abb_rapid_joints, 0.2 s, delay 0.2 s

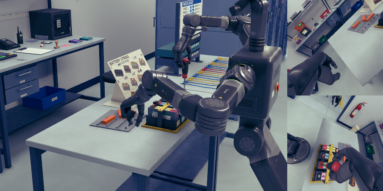R joints 127 59 -108 110 119 -75 -18, 378 -223 308, -10 -23 -97, 38 89 -25, 38, tips 15 21 124, 23 73 126, 6 74 125, -10 41 66, -22 39 60. L joints 134 96 -127 128 75 -64 26, 366 371 201, 0 0 -100, -99 17 0, 6, tips 16 -32 124, 16 -62 126, 6 -43 74, -10 -40 66, -22 -39 59. Torso joints 375. Base. Camera -306 1658 792, 42 -85 -31, -90 -44 0
T_ROB_R: MoveAbsJ [126.8,58.9,-108.3,110.3,118.7,-75.1,-17.7], vmax, fine, tool0;
T_ROB_R: g_MoveTo 37.8;
T_ROB_R: Set_thumb [15.1,20.6,124.3];
T_ROB_R: Set_index [23.4,73.3,125.7];
T_ROB_R: Set_middle [5.8,73.5,125.2];
T_ROB_R: Set_ring [-9.9,40.6,65.9];
T_ROB_R: Set_little [-21.7,38.8,59.7];
T_ROB_L: MoveAbsJ [134.1,96.4,-126.9,128.1,75.4,-64.5,26.2], vmax, fine, tool0;
T_ROB_L: g_MoveTo 6.0;
T_ROB_L: Set_thumb [15.5,-31.9,124.0];
T_ROB_L: Set_index [15.9,-62.5,125.7];
T_ROB_L: Set_middle [6.2,-43.3,73.9];
T_ROB_L: Set_ring [-9.8,-40.4,65.6];
T_ROB_L: Set_little [-21.6,-39.3,59.5];
Set_torso [374.9];
Set_base [0.0,0.0,0.0];

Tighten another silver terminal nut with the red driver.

T_ROB_R: MoveAbsJ [119.6,52.6,-102.1,102.0,129.0,-89.9,-68.0], vmax, fine, tool0;
T_ROB_R: Set_thumb [15.3,20.2,124.3];
T_ROB_R: Set_middle [5.8,73.5,125.1];
T_ROB_R: Set_ring [-10.0,40.8,65.1];
T_ROB_R: Set_little [-21.4,38.7,59.7];
T_ROB_L: MoveAbsJ [134.2,96.4,-126.7,128.1,75.5,-64.7,26.2], vmax, fine, tool0;
T_ROB_L: g_MoveTo 6.2;
T_ROB_L: Set_thumb [15.4,-31.7,124.0];
T_ROB_L: Set_index [15.8,-62.4,125.7];
T_ROB_L: Set_middle [6.1,-43.3,74.0];
T_ROB_L: Set_little [-21.1,-39.4,58.8];
Set_torso [374.0];
Set_base [0.1,0.1,0.0];
